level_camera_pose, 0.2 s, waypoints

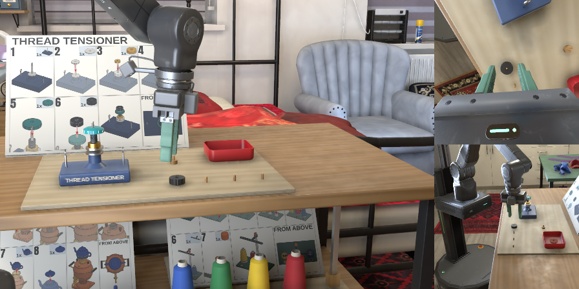R -89 256 961, -9 100 1, 11 0 99, 41. Camera 328, 0 24 97, 100 0 0
R478564490491600501511500599041

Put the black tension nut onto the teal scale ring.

R481569490498600500489500599041
